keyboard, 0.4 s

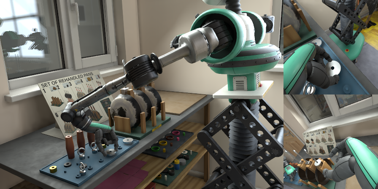R 187 107 1472, -50 47 -72, -82 0 57, 21, tips 14 22 125, 15 72 126, 6 43 74, -10 40 66, -22 39 59. L -154 464 945, 28 91 -30, -73 0 -69, 23, tips 15 -20 124, 15 -72 125, 6 -43 71, -10 -40 62, -21 -39 56. Base. Camera 490, -1 25 97, 100 6 0

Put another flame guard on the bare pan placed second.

L> r2 x15 thumb 0 -1 0 index 0 1 0 middle 0 0 -4 ring 0 0 -3 little 0 0 -3
